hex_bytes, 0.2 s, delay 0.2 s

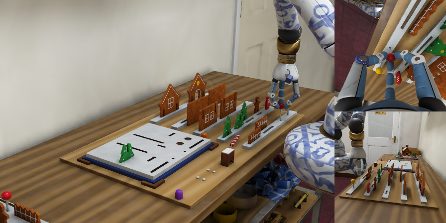R 400 535 1558, -1 100 -1, -82 0 58, 16, tips 0 -15 146, 15 10 146, -13 7 145. Camera 1397, 0 34 94, 100 -1 0

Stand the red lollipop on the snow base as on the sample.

9348397567FD7FB7B7FEA800800800800800800800800800
